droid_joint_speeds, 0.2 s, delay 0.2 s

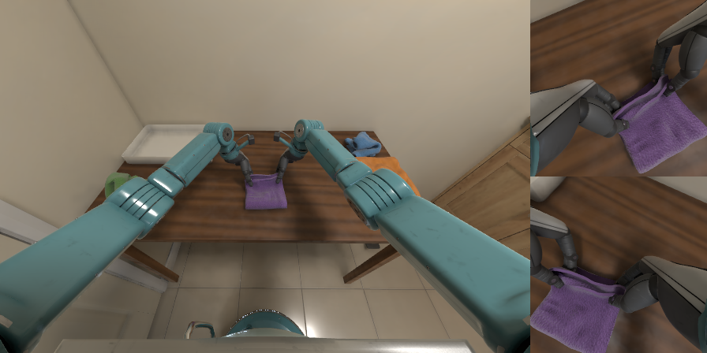R joints 68 -2 -35 34 43 -81 32, 587 -49 838, -55 36 -76, 81 -1 -59, 1, tips 14 38 124, 21 54 124, 5 55 124. L joints 65 5 -43 46 51 -83 38, 573 53 838, -55 -36 -76, -81 0 59, 3, tips 15 -36 124, 22 -54 125, 5 -55 124. Torso joints 300. Base. Head 0 49. Camera 149 0 1353, 66 0 -75, 0 -100 0

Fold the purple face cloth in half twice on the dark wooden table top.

[0.00, 0.00, 0.00, -0.01, 0.00, 0.00, 0.00, 1.00, 0.000, 0.000, 0.000, 0.000, 0.000, 0.000, 0.000, 0.000, 0.000, 0.00, 0.00, 0.00, 0.00, 0.00, 0.00, 0.00, 1.00, 0.000, 0.000, 0.000, 0.000, 0.000, 0.000, 0.000, 0.000, 0.000, 0.000, 0.000, 0.000, 0.00, 0.00, 0.00]
